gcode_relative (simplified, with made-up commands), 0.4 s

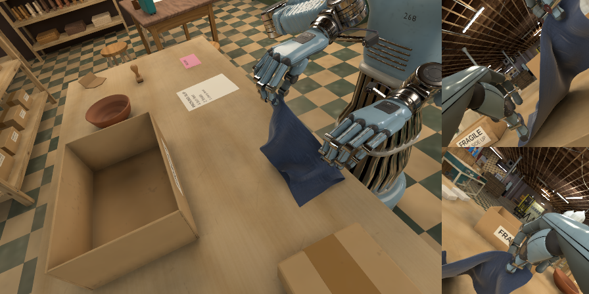R 588 111 150, 31 4 -95, 94 13 31, 1, tips 17 79 126, 24 99 127, 6 94 127, -11 91 122, -28 95 106. L 531 264 57, 50 9 -86, -85 -15 -50, 46, tips 16 -58 128, 25 -120 128, 6 -121 127, -12 -121 122, -27 -124 106. Camera 828 496 481, -14 -68 -72, -91 38 -18

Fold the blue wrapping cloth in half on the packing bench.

T1 G91 G1 X0.0 Y0.0 Z0.0 A0.0 B0.0 C0.0 S0.1
T2 G91 G1 X-0.3 Y-8.6 Z-7.3 A-8.2 B-4.2 C-2.1 S35.2
T2 M100 (thumb) 0.2 -5.4 -0.2
T2 M100 (index) -0.3 5.8 -0.1
T2 M100 (middle) 0.0 6.3 0.0
T2 M100 (ring) 0.0 6.3 0.0
T2 M100 (little) -0.1 5.1 0.0
